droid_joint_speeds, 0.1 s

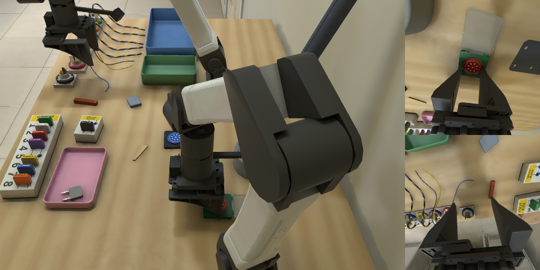R joints 1 27 73 82 90 1, 399 -295 118, -3 -1 -100, 0 100 -1, 75. L joints 68 -11 138 53 90 65, 93 117 20, 0 0 -100, 4 100 0, 39. Camera 153 561 600, -4 -74 -67, -100 4 2

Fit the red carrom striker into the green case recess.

[0.01, -0.01, 0.01, 0.00, -0.02, 0.00, 0.00, 0.00, 0.00, 0.00, 0.01, 0.00, 0.00, 0.28]
